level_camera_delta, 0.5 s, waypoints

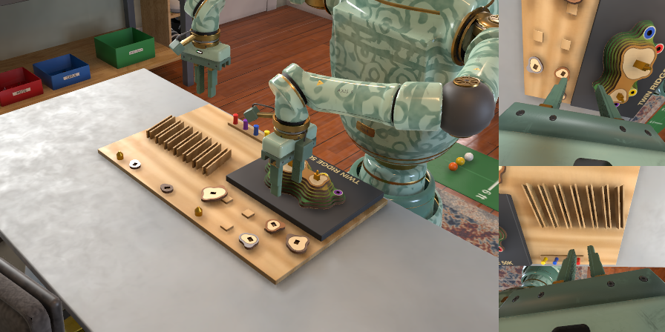R -87 612 1229, 0 100 0, -85 0 53, 22. L 94 655 911, 1 100 1, 68 -1 73, 54. Base. Camera 755, 2 56 83, 100 -3 0

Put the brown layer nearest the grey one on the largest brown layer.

R500500500 L474537459499496501500 B500500500
